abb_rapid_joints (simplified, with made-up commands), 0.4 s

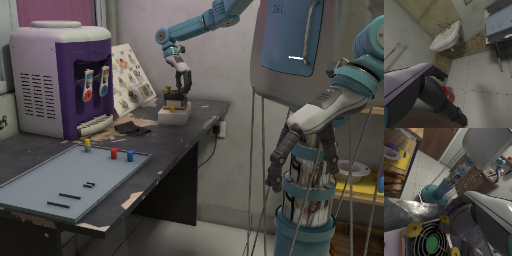R joints -25 60 25 53 92 -101 -148, 124 -616 843, -1 0 -100, -15 99 0, 18, tips 15 30 124, 24 63 125, 7 63 125. L joints -21 56 3 134 29 -63 38, 350 340 921, 0 0 -100, -100 0 0, 96, tips 15 12 123, 21 -106 124, 4 -106 125. Torso joints 380. Base. Camera 740 742 1163, -42 -86 -31, -90 43 2
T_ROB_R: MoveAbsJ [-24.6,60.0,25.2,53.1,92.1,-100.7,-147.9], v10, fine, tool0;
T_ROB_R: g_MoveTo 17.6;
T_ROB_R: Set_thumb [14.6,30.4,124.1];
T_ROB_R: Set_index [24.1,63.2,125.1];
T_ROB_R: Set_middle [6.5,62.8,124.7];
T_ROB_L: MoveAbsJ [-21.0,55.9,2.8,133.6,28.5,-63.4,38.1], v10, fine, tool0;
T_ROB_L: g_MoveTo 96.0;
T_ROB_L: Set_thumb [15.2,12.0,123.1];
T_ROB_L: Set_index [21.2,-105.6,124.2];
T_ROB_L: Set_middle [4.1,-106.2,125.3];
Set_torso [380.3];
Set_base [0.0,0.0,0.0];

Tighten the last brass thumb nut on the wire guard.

T_ROB_R: MoveAbsJ [-37.8,47.0,47.3,63.4,99.3,-85.2,-110.4], v300, fine, tool0;
T_ROB_R: g_MoveTo 2.6;
T_ROB_R: Set_thumb [16.5,43.2,120.1];
T_ROB_R: Set_index [23.0,57.0,123.5];
T_ROB_R: Set_middle [6.5,58.2,122.8];
T_ROB_L: MoveAbsJ [-21.0,55.9,2.7,133.5,28.5,-63.4,38.0], v10, fine, tool0;
Set_base [0.2,0.0,0.0];
